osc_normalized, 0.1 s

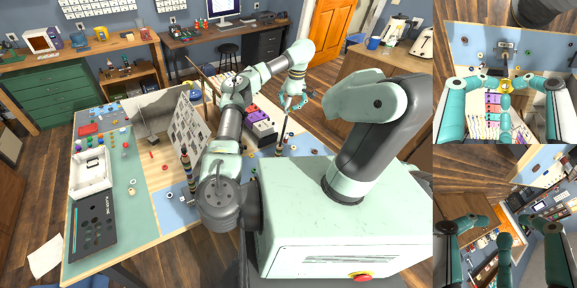R 388 -480 146, 89 1 -46, 41 42 81, 46, tips 0 -38 139, 31 18 147, 18 -11 95. L 545 -76 341, 0 0 -100, -87 49 0, 25, tips 0 21 132, 18 -9 132, -18 -9 132. Base. Camera -177 199 857, 71 4 -70, 1 -100 -5

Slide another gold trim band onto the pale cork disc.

[0.040, 0.147, 0.008, -0.048, -0.041, 0.066, 0.35, 0.000, 0.000, 0.000, 0.000, 0.000, 0.000, 0.000, 0.000, 0.000, 0.000, 0.000, 0.000, 0.000, 0.000, 0.000, 0.85, 0.000, 0.000, 0.000, 0.000, 0.000, 0.000, 0.000, 0.000, 0.000, 0.000, 0.000, 0.000]
